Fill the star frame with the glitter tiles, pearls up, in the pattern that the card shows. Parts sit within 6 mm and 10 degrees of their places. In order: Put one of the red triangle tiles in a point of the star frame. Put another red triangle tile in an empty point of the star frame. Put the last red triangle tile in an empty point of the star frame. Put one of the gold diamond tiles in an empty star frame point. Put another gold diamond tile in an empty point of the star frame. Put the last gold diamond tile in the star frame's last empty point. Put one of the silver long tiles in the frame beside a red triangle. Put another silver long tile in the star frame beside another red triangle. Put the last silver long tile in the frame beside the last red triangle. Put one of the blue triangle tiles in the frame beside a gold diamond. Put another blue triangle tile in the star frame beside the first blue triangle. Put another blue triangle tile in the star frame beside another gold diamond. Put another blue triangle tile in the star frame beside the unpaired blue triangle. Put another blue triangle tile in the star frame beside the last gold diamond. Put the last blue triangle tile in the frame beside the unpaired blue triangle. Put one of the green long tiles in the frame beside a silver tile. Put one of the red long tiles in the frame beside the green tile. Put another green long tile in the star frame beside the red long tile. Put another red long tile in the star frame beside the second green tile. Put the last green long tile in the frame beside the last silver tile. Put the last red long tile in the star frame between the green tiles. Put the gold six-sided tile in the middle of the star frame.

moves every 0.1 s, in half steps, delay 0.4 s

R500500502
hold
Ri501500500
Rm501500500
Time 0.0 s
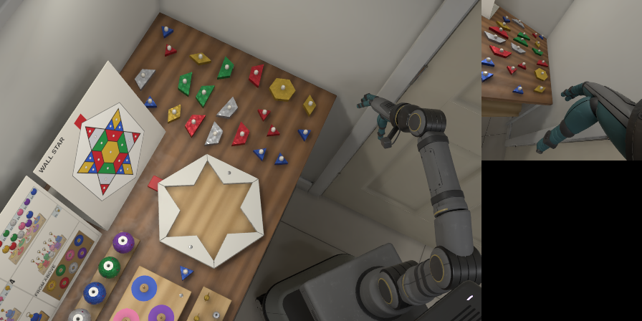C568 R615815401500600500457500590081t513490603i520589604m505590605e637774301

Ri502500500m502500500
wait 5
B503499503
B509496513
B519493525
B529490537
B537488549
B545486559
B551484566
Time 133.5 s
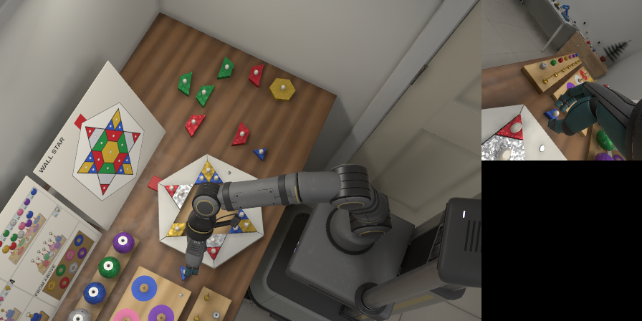C568 R505851314499600500472500404024t513521604i520558605m506558605e585783344

R502498502
hold
R502500502t499502500i500497500m500497500
R502510502t499504500i500494500m500495500
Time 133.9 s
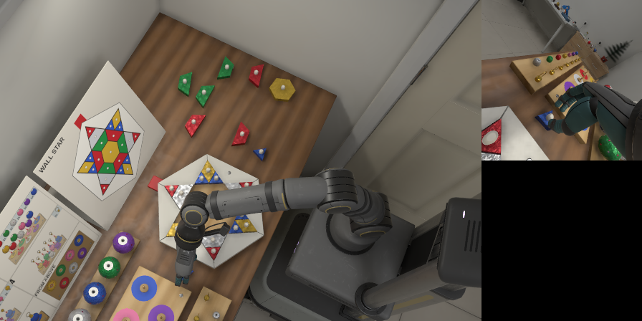C568 R500854310500600500473500404024t513521604i520558605m506558605e580786343

R502522502500498498500t500504500m500495500
R502524502t500504500i500494500m500495500
R500520502t500504500i500494500m500495500
Ri500494500m500495500
Rt500504500i500494500m500495500
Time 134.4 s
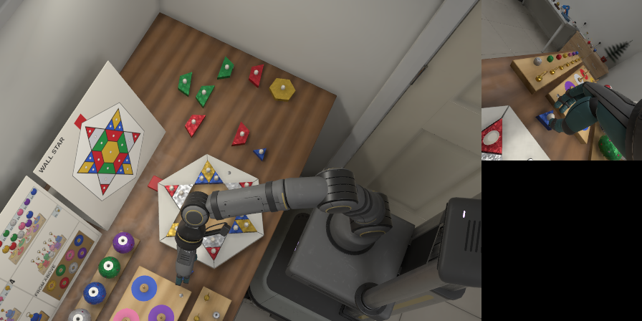C568 R501854310499600500472499404020t513523604i520555606m506555605e580786343

Rt500504500i500494499m500495500
Rt500501499i499498499m500499499
Rt501506498i499498498m499498498
Rt501510496i499497498m499496497
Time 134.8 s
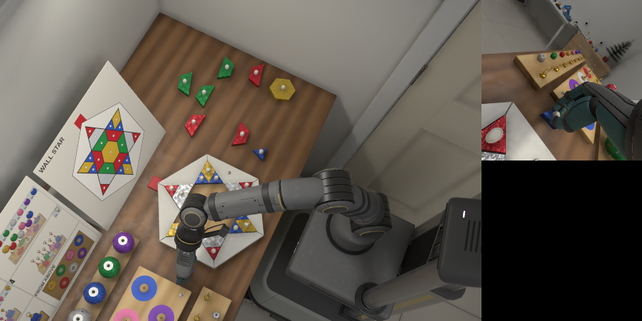C568 R501858310500600500473500404008t513527604i520547606m506549605e578787344

Rt501511497
Rt501508498
Rt500507498
hold
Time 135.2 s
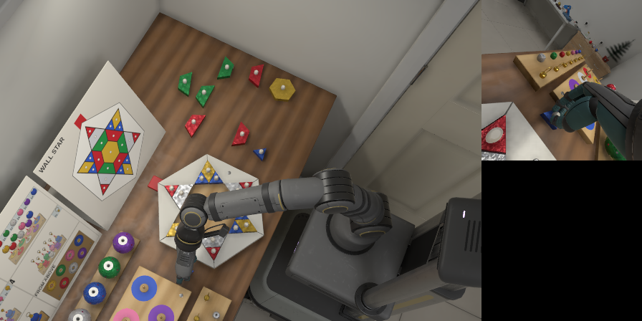C568 R501858310500600500473500404005t513528604i520545605m505547605e579787344

hold
R500490502
R500480502
R502466502t500508497i498496499m500495498
R501456504500502500500
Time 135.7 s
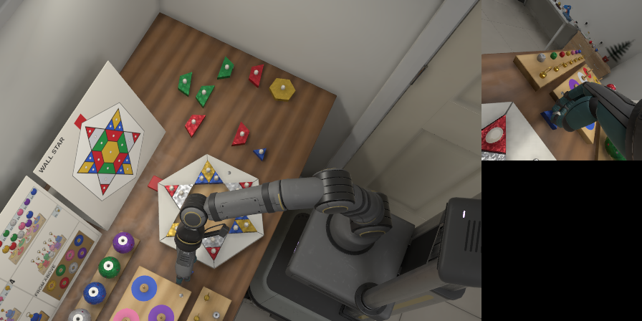C568 R501858310500600500473500404004t513530604i520545605m505547605e579787344

R502452512500506500500
R502456529500514502500
R505466561500532502500
R507480590500550502500
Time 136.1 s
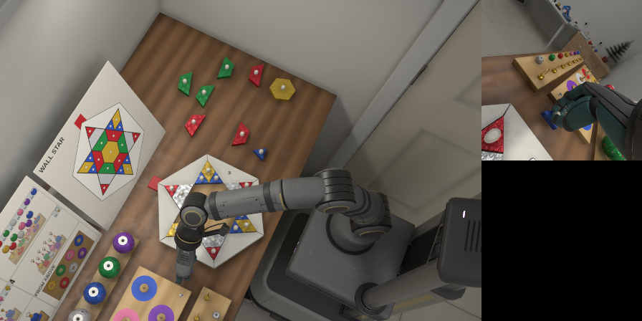C568 R501855310500600500473500404004t513530604i520545605m505547605e579786344

R510492610498560502500
R510500610500560502500
R509502588500548502500
R505502555500530500500
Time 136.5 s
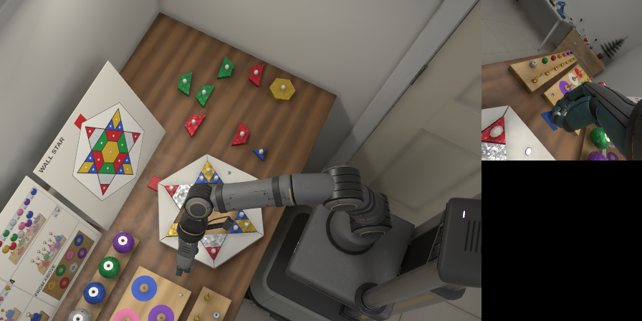C568 R501848315499600500464500407004t513529604i519545605m505547605e584783345

R503502527500514500500
hold
hold
R500498502
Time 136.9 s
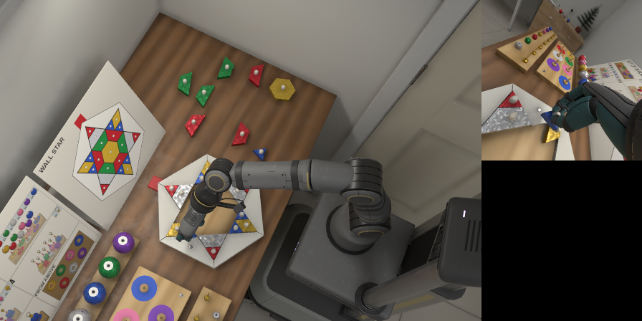C568 R503847334498600500434498425004t513529604i519545605m505547605e593778348

hold
R500500502500502500500
R500508500498502504500
R500518500497504506500
R500524502
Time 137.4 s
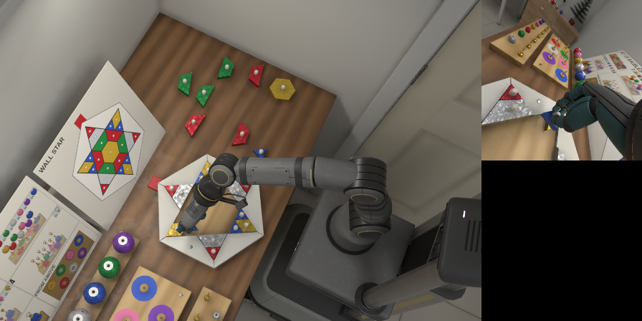C568 R503847337498600500429498430004t513529604i519545605m505547605e594778348

R500526502
R500526502
R500524500t499509498
R500520500
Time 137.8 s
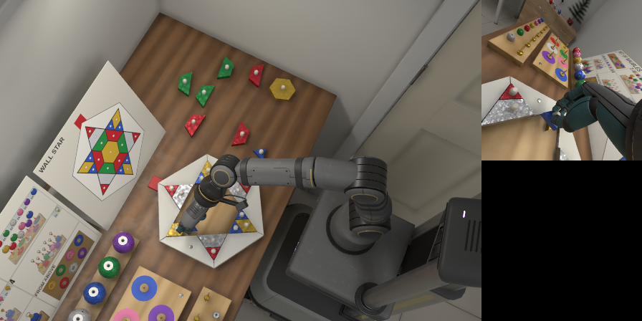C568 R503849337496600499428496431004t513529604i519545605m505547605e595778348

R500516500
R498510500
R494506497
R494504497
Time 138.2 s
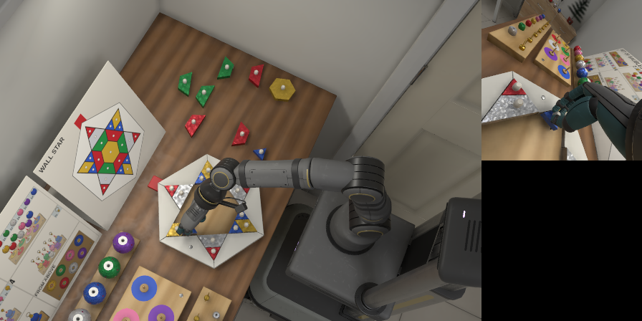C568 R503854337495600499428496431004t512529604i519545605m505547605e594778348

hold
hold
hold
Rt500504499i500498500m500497499
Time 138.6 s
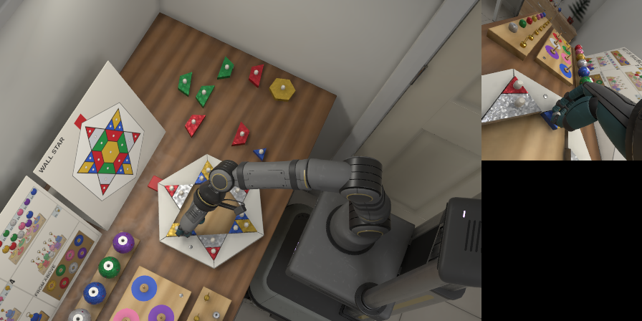C568 R502856337495600499428496431004t512530604i519545605m505547605e592779348

Rt500499500i500499500m500499500
Ri500501500m500501500
Rt500499500i500502500m500502500
Rt500498500i500503500m500503500
R500498502t500498500i500503500m500503500
R500494502t500492500i500511500m500508500
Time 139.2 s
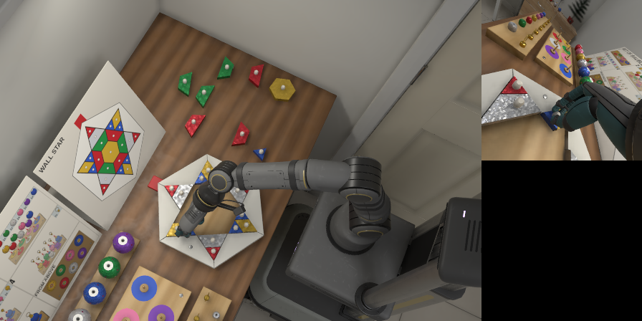C568 R502856336495600499428496431006t512528604i520545606m505548605e592779348

R500486502t501494500
R500478502t501496500
R500470502
R505466509500502500500
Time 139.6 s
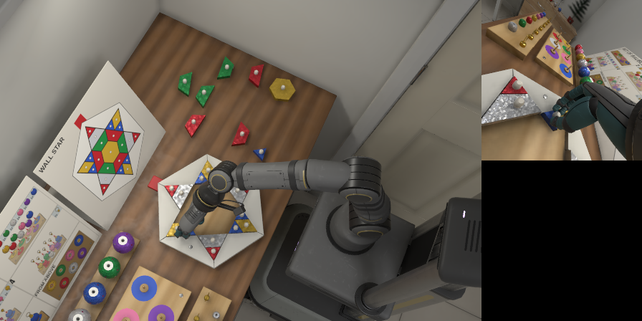C568 R502856336496600499428496431011t512526604i520548606m505551605e592779348

R514466518500504500500
R534472538498508500500
R551480561498512498500
R570486583500518498500
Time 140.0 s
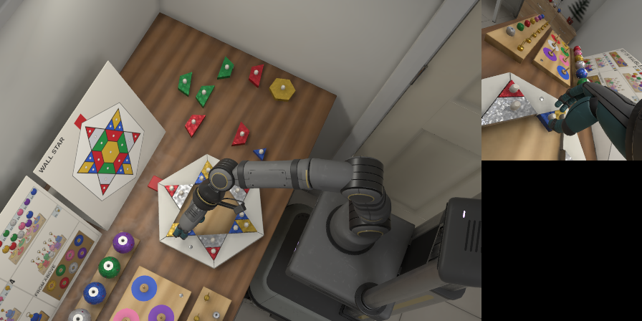C568 R502852337495600499428496431024t513521604i520557606m505558605e593779348

R582492599500520498500
R589494608500522498500
R593498612500522496500
R595504613501524494500
